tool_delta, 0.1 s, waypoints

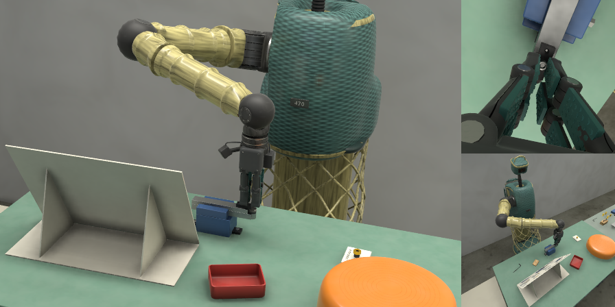R 85 798 1592, 0 100 1, 24 -1 97, 9. Camera 902, 2 39 92, 100 -4 0

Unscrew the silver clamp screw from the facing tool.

R505511499500500402491
